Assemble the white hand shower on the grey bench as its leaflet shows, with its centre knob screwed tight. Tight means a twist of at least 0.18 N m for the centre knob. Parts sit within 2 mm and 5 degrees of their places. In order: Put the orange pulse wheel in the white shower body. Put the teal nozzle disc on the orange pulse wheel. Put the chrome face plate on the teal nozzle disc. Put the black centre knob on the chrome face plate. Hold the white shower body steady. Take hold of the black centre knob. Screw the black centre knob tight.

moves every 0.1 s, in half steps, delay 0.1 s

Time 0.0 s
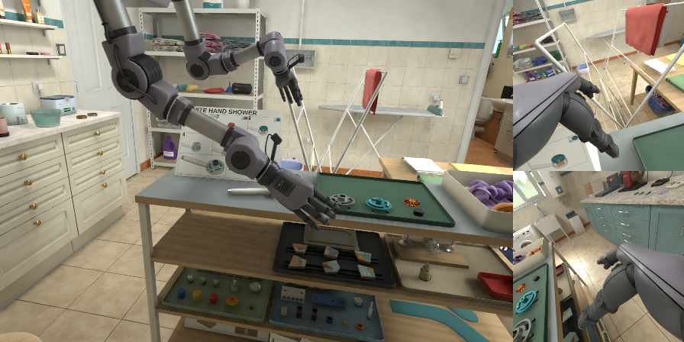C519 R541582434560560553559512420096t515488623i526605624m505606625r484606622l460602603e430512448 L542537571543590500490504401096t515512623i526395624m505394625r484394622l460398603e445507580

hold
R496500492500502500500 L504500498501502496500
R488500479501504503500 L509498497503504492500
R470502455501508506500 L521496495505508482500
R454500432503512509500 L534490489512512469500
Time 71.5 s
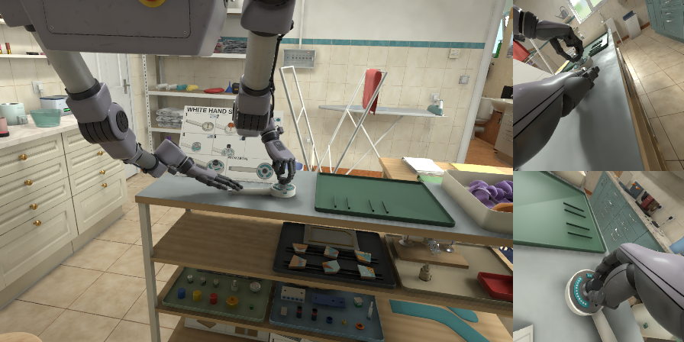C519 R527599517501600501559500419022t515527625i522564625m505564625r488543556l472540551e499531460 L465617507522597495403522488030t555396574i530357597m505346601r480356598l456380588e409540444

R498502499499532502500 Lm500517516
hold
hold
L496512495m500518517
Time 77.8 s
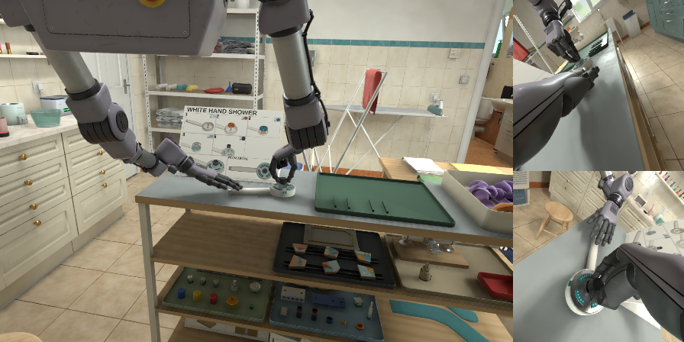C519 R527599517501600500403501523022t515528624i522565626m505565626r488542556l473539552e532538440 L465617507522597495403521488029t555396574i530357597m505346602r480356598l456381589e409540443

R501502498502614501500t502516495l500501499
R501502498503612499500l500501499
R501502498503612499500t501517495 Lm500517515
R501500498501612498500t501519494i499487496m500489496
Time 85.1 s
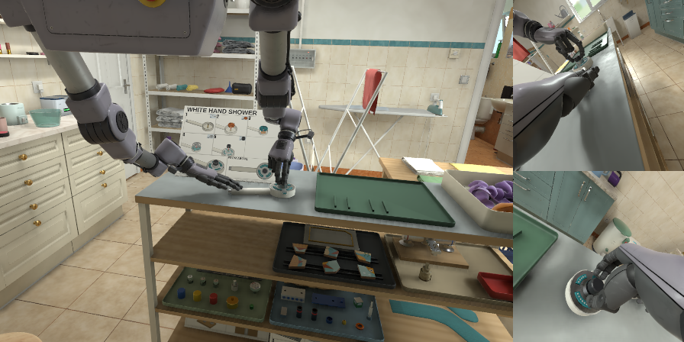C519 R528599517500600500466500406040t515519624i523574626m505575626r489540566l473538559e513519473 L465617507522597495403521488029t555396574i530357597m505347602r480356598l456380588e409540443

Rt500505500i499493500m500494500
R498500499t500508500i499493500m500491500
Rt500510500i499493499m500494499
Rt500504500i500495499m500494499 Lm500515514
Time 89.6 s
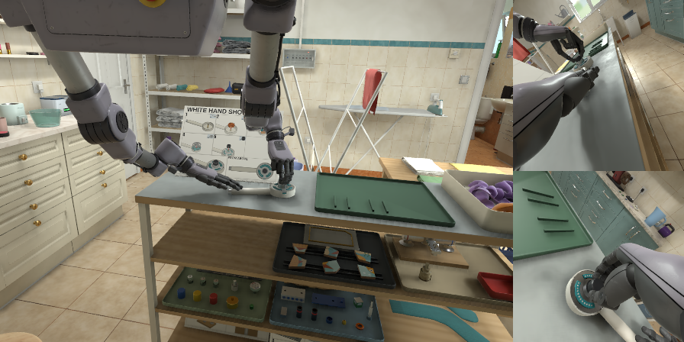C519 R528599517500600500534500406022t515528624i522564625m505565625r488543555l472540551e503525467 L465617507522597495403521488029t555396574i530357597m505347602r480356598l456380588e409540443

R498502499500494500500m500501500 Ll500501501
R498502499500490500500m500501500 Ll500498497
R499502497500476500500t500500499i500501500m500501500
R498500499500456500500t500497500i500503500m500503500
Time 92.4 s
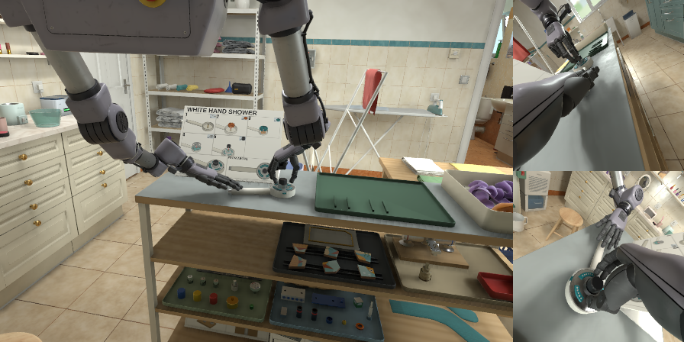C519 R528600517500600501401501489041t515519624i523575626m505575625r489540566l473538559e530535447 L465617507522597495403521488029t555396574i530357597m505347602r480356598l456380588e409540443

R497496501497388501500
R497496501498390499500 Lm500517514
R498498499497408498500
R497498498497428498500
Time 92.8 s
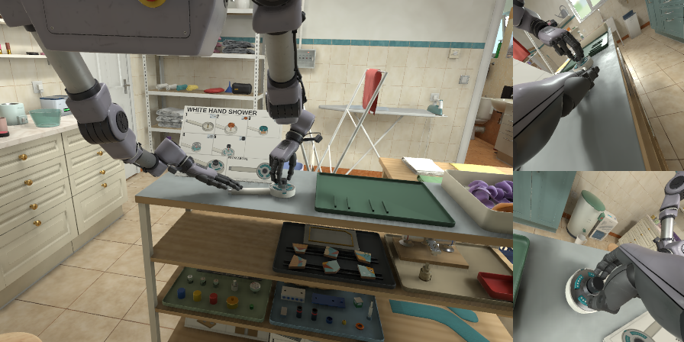C519 R528599517499600502436501423041t515519624i523575626m505575625r489540566l473538559e518524467 L465617507522597495403521488029t555396574i530357597m505347602r480356598l456380588e409540443

R498498499497460498500 Lm500517515
R498500496498484499500 Lm500518515
hold
hold
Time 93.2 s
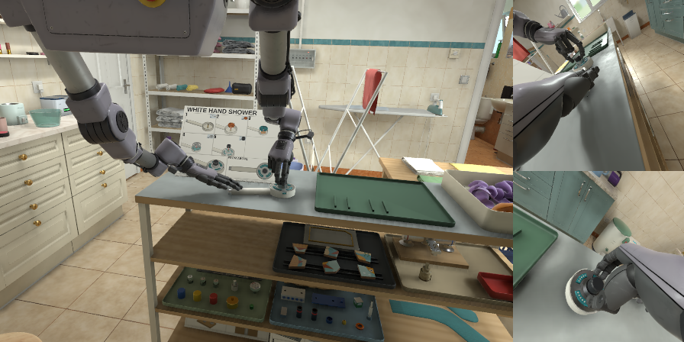C519 R527599517499600500466500406041t515519624i523575626m505575625r489540566l473538559e513519473 L465617507522597495403521488029t555396574i530357597m505347602r480356598l456380588e409540443

Rt500501501i500497500m500498500 Lm500518515
Rt500505501i499494500m500495500
Rt500508500i499491500m500492500 Lm500517516
Rt500510500m500493500 L495512494
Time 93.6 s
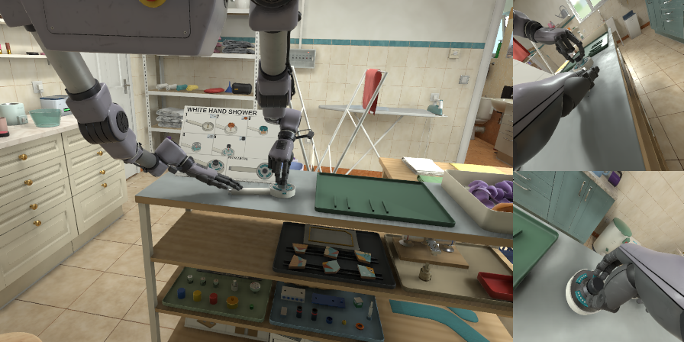C519 R528599517500600500466500406037t515520625i523572626m505572625r489540566l473538559e513519473 L465617507522597495403521488029t555396574i530357597m505348602r480356598l456380588e409540443

Rt500506500i499494500m500495500
Rt500500499i500498500m500499500 Lm500515514
Rt501513496i499492497m500493497r500500499l500500499 L496512495l500501501
Rt503526491i499486495m500488495r500500497l500500497 Ll500498497
R500500500500504500500t504534486i499482493m500484492
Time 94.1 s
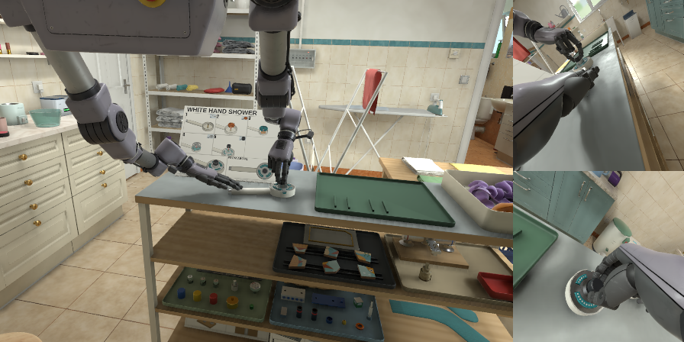C519 R527599517500600500466500406024t515527624i522565626m505566625r489540566l473538559e513519473 L465617507522597495403521488029t555396574i530357597m505347602r480356598l456380589e409540443

R500500500500524500500t504534486m500484493r500500497l500500498
R498500499500550500500t504534486i499482494m500483493r500500497l500500498
R499500497500578500500r500500497l500500498
R499500497500600500500t504532486i499483494m500484493r500500497l500500498
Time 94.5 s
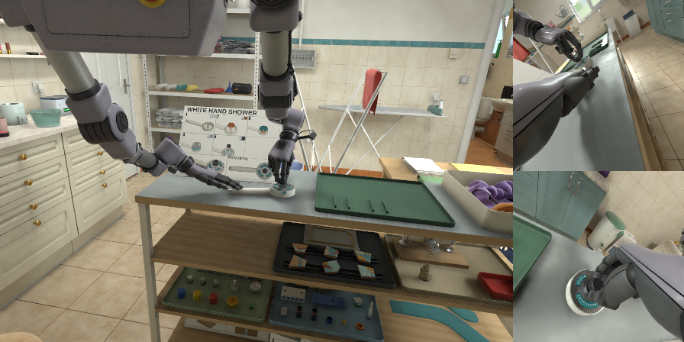C519 R527599517500600500450500413021t515529624i522564625m505566625r489540562l473538556e515520471 L465617507522597495403521488029t555396574i530357597m505347602r480356598l456380588e409540443

R499502497500612500500t504530488i499485495m500486494r500501497l500501498
R499500497502612501500t504527490i499486495l500501498
R499500497502612501500t504525491i499487496m500487495r500501498l500501498 Lm500515513
R499502497502614501500t504524492r500501498
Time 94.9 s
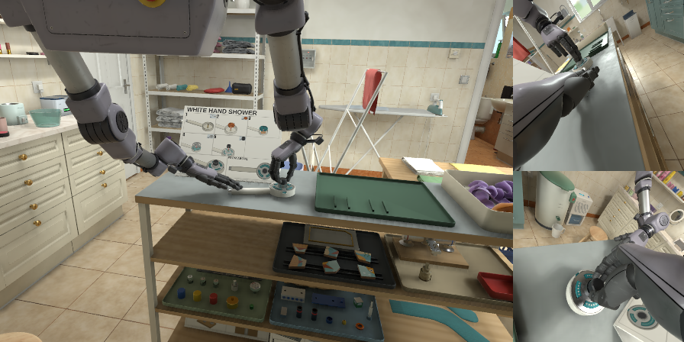C519 R527599517501600500405501468021t514529624i522564625m505566625r488541558l473539553e526532454 L465617507522597495403521488029t555396574i530357597m505347602r480356598l456380588e409540443

R500500500502612501500t504523492i499488496m500488495l500501499
R501500498502614501500t504522493r500501499 Lm500514513
R501502498502614501500t504521493m500488496l500501499
R501502498503612499500t503522493i499487496
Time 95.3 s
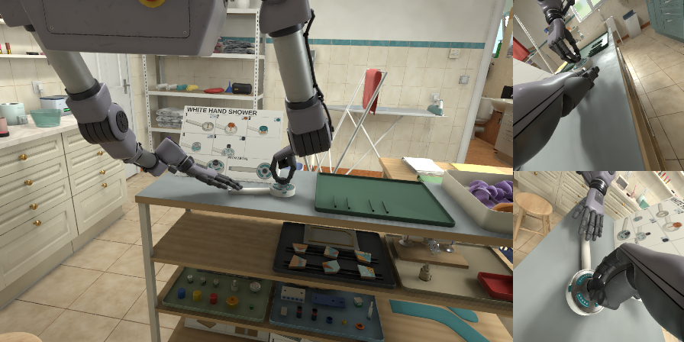C519 R527599517501600499411501546022t515529624i522565625m505566625r488542556l472540551e533541431 L465617507522597495403521488029t555396574i530357597m505347602r480356598l456380588e409540443

R502500501503614499500t503523492i499486496m500488495
R503500499504614498500
R503502499502614497500
R501502498501612498500
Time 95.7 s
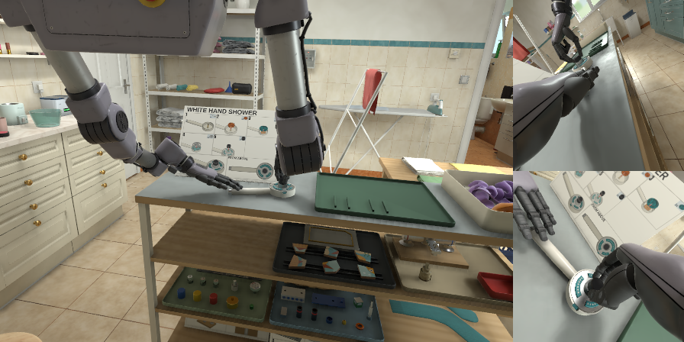C519 R527599517499600499470500595022t516529624i522565626m505566625r488543556l472540551e523547415 L465617507521598495403521488029t555396574i530357597m505347602r480356598l456380588e409540443

R502500501501610498500 Ll500501501
R503500499499612497500 Ll500498497
R502500501499612497500t501524492 Lm499515514
R502500501499612497500
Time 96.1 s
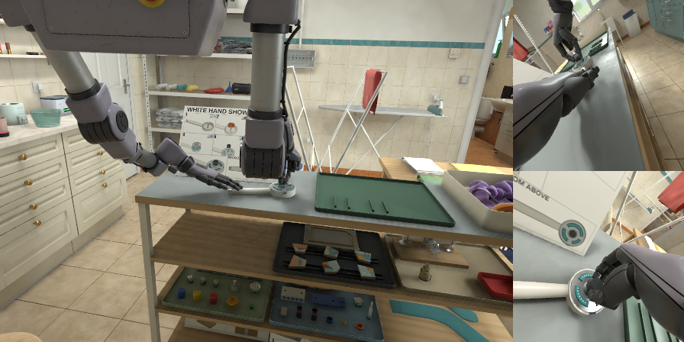C519 R527599517499600500547501588022t516528624i522564626m505565625r488543556l472540551e504548415 L465617507521598495403521488029t555396574i530357597m505346601r480356598l457381590e409540443

R502500501499614497500
R503502499498612499500 Lm499515515
R503502499498612499500
R501500498497612501500t503523492i499489496m500490496
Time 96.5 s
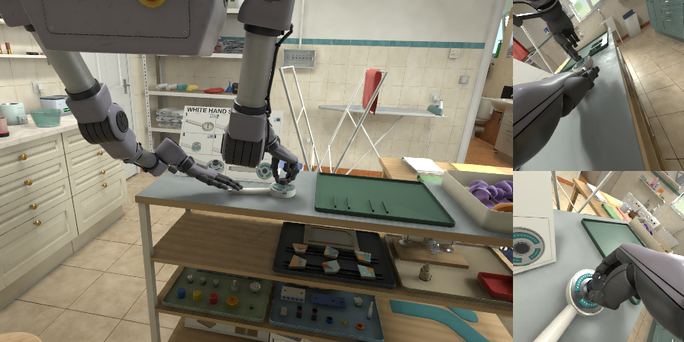C519 R527599518499600501596500528022t514528624i522564625m505565625r488543556l472540551e494545429 L465617507521598495403521488030t555396574i530357597m505346602r480356598l456380588e409540443

R501500498497612501500 Lm499514513
R501502498497614501500
R501502498497612501500t504524492i499488496m500488496
R499500497496608502500t504526491i499487496m500487496 Lm499515514
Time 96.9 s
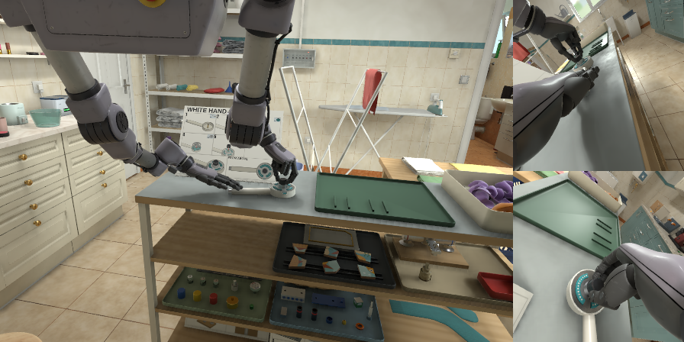C519 R527599518500600502587500451022t514528624i522564625m505566625r488543556l472540551e496537449 L465617507522598495403521488029t555396574i530357597m505347602r480356598l456380588e409540443

R499500497498592503500
R498500496498572503500t505526491m500487495
R498500496498542503500t505524492
hold
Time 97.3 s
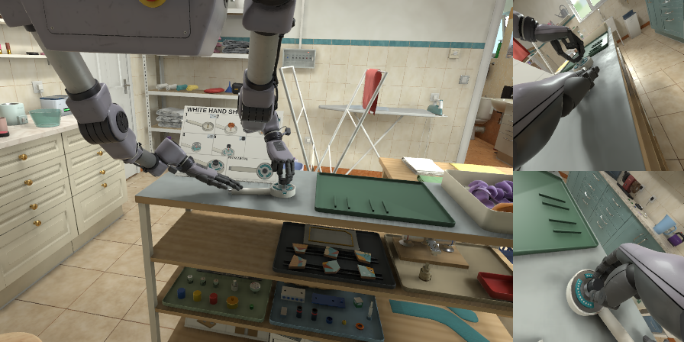C519 R528599517501600501540500409022t514529624i522564625m505566625r488543556l472540551e502527465 L465617507522597495403521488029t555396574i530357597m505347602r480356598l456380588e409540443

Rt503523492i499487496m500488495 Lm499514513
R498500499500500500500
Rt502522493m500489496
hold
Rt502517495i499491497m500492497 Ll500501501
Rt501506499i500497499m500497499 Ll500498497
R498502499500498500500t500499500i500501500m500501500
R498502499500496500500
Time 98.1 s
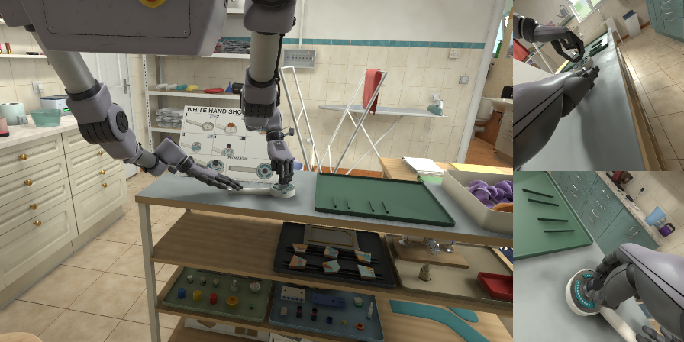C519 R527599517500600500534500406023t515528624i522565625m505566625r488543556l472540551e503525467 L465617507522597495403521488029t555396574i530357597m505347602r480356598l457381590e409540443

R499502497499492502500
R499500497499476502500t500499500i500501500m500501500
R498502499500458500500t500497500i500503500m500503500
R497502498500430500500t500493500i501507500m500507500r500499503l500499502
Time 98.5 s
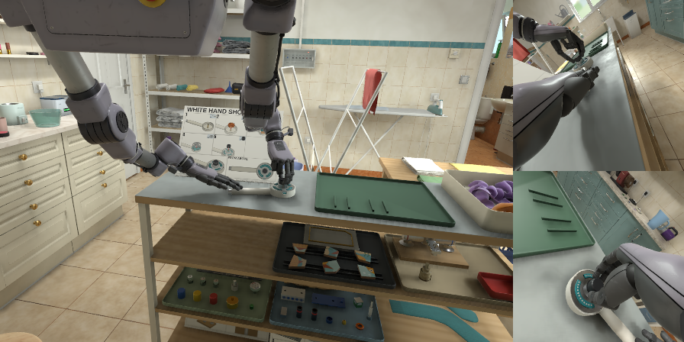C519 R528599517500600500541500409026t515526624i522567626m505568626r488543556l472540551e502526466 L465617507522597495403521488029t555396574i530357597m505347602r480356598l456380588e409540443

R498502499500408500500t500493500i501507500m500507500r500498506l500499504
R499502497500398500500t500496500m500503500r500498506l500499505 Lm499514512
R498502499501396498500r500499505l500499505
R498502499501394498500r500499504l500499504
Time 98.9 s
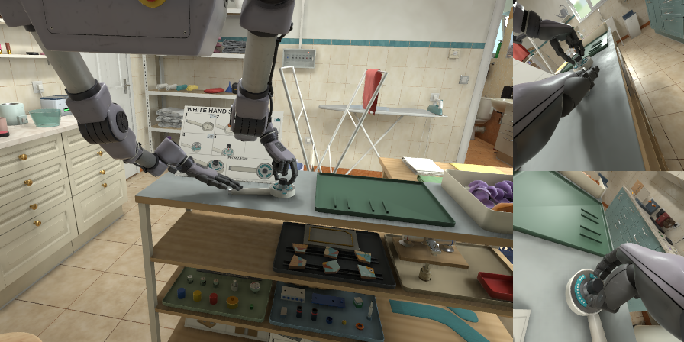C519 R527599518499600499585501447040t515519624i523574626m505575626r489541561l473539554e496536452 L465617507522597495403521488029t555396574i530357597m505347602r480356598l456380588e409540443

R497502498501394498500l500499503 Lm499515513
R498500496503392499500r500500502 Lm499515514
R499500497502394501500 Lm499516514
R499500497502394501500
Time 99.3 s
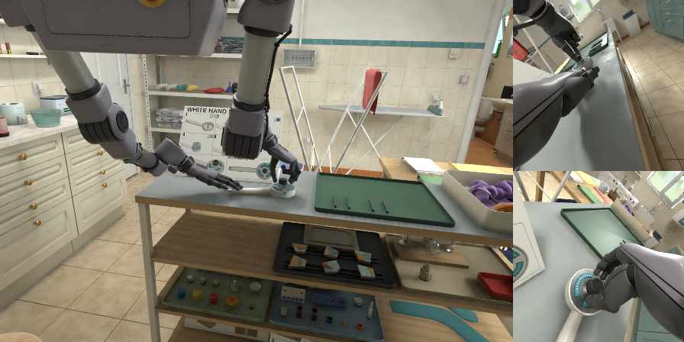C519 R527599517500600499598501519040t515519624i523574626m505574626r489540565l473538559e494544432 L465617507522598495403521488029t555396574i530357597m505347602r480356598l456380588e409540443

R500500500503394499500
R498500499503396499500 Lm499516515
R499500497502392501500
R499500497501392503500
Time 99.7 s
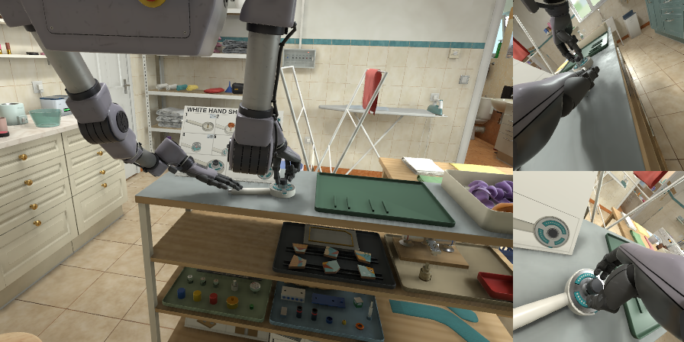C519 R527599517501600499560501580040t515519624i523574626m505574626r489540566l473538559e501548417 L465617507522597495403521488029t555396574i530357597m505347602r480356598l456380588e409540443

R500500500501394503500 Lm499514514
R500500500501394503500
R500498500502396504500 Ll500501501
R500498500502412504500 Lm499514513l500498497
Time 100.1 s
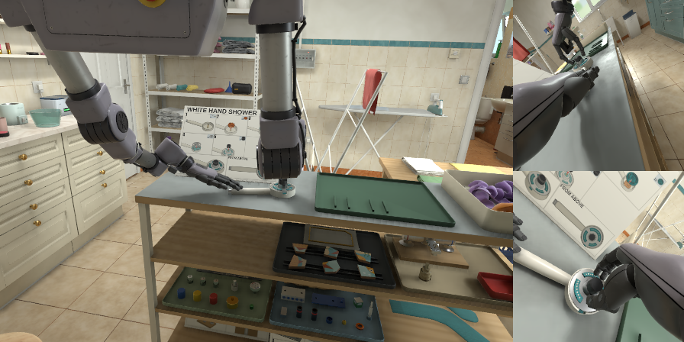C519 R527600517502600499489501599040t515519624i523574626m505574626r489540566l473538559e517548414 L465617507522597495403521488029t555396574i530357597m505346602r480356598l456380588e409540443

R500498500501432503500 Lm499513513
R498500499501462503500 Lm499513513
R500498500501486503500 Lm499513513
Lm499512512
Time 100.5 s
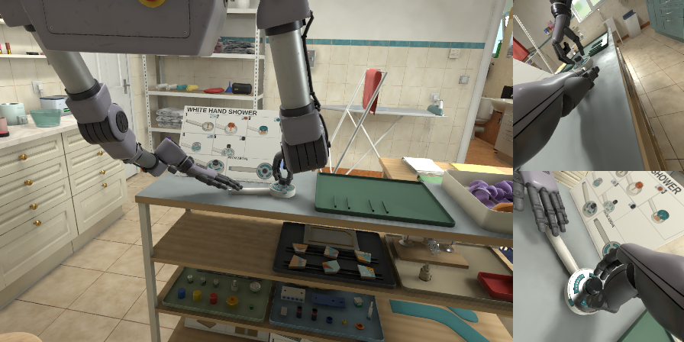C519 R527599517501600501444500583040t515519624i523574626m505574626r489540566l473538559e529545419 L465617507522597495403521488030t555396574i530357597m505346602r480356598l456380589e409540443

R500500500499500502500 Lm499513512
Rt500502500i500497500m500498500 Lm499513512
Rt500505500i499494500m500494500 Lm499513512
Rt500508500i499491500m500491500 Lm499514513
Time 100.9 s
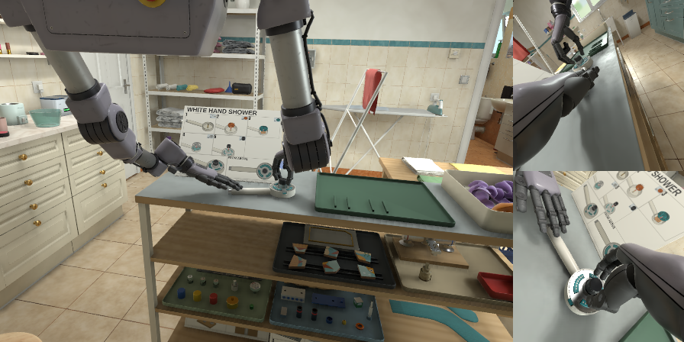C519 R527599517500600500443500582039t515519624i523574626m505574626r489540566l473538559e529545419 L465617507522598495403521488030t555396574i530357597m505346602r480356598l456380588e409540443

Rt500510500m500494500 Lm499514513
Rt500504500i499494500m500494500 Lm499514513
Rt500505499i500495499m500497499 Lm499514513
Rt502518494i499488496m500491496r500500498l500500498 Lm499514513
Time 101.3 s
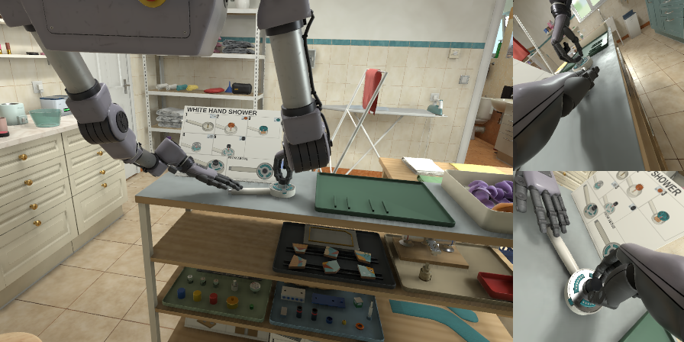C519 R527599517500600500443500582025t515526625i522567626m505566626r489540566l473538559e529545419 L465617507522598495403521488029t555396574i530357597m505347602r480356598l456380588e409540443

Rt503531488i499483494m500487494r500500497 Lm499514513
R499502497500504500500t503531488m500487494r500500497l500500497 Lm499514513
R498500499500522500500t504533486i498481493m500485493r500500497 Lm499514513
R498500499500546500500t504529489i499482494m500486494r500500497l500500498 Lm499514513
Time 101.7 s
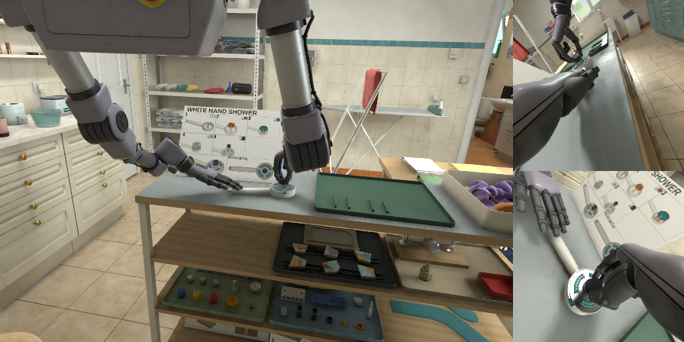C519 R527599517500600500444500583021t515528624i522565626m505564625r489540563l473538557e529545419 L465617507522598495403521488029t555396574i530357597m505347602r480356598l456380588e409540443

R498502499500574500500t503521493i499486496m500490496r500500497l500500498 Lm499514513
R498502499500594500500r500500497l500500498 Lm499514513l500501501
R498502499498604499500t504522493r500501497l500501498 Lm499514513l500498497
R498502499498606499500t504523492r500501497l500501498 Lm499514513
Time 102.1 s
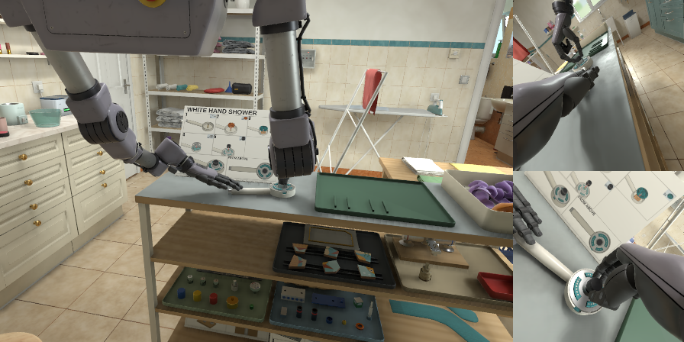C519 R527599517500600500487500599022t514527624i522565626m505564625r489540559l473538554e519548414 L465617507522597495403521488029t555396574i530357597m505347602r480356598l456380589e409540443

R498502499499606497500 Lm499514513
R498502499499606497500 Lm499514513
R497502501499608497500t503522493r500501499l500501499 Lm499514513
R499502502499608497500 Lm499514513
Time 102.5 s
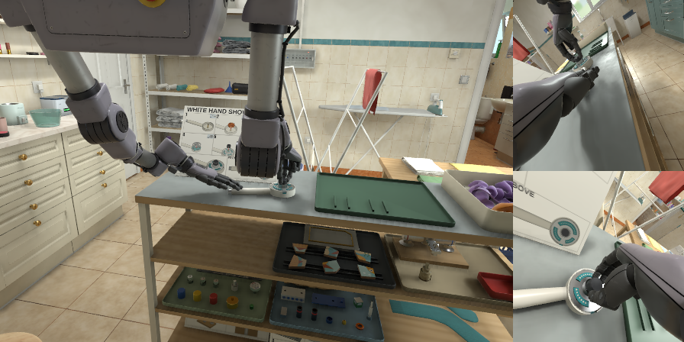C519 R527599517499600499557501582022t515528624i522565626m505564625r488541557l473539552e502548417 L465617507522598495403521488029t555396574i530357597m505347602r480356598l456380588e409540443

R500502500498608499500 Lm499514513
R501502498498608499500 Lm499514513
R501502498498608499500 Lm499514513
R501502498498606499500 Lm499514513
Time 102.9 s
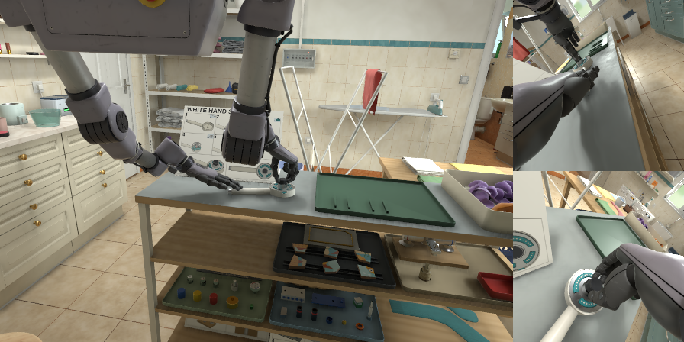C519 R527600517499600500598501521022t514527624i522565626m505563625r488542556l472540551e494545431 L465617507522598495403521488029t555396574i530357597m505347602r480356598l456380588e409540443

R501502498497604501500 Lm499514513
R501502498497606501500 Lm499514513
R501500498497608501500t504523493m500491497r500501500l500501499
R502500497497604501500 Lm499514514
